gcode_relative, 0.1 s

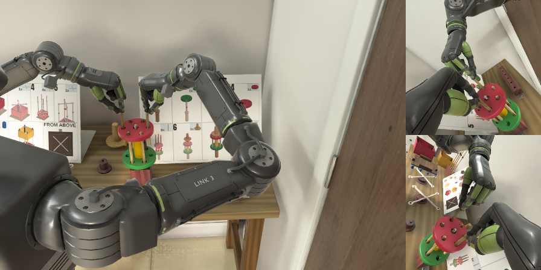R 504 -44 287, 4 29 -96, 13 95 29, 0, tips 14 38 124, 18 49 125, 6 44 68, -10 42 61, -21 40 55. L 469 33 287, 14 -26 -96, -43 85 -30, 0, tips 15 -43 124, 17 -55 126, 6 -44 68, -9 -41 61, -21 -40 55. Base. Camera -232 -503 836, 74 30 -60, 38 -93 1

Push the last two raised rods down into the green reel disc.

T1 G91 G1 X-0.3 Y0.3 Z-4.3 A0.0 B0.0 C0.0 S0.4
T2 G91 G1 X0.4 Y0.9 Z-5.5
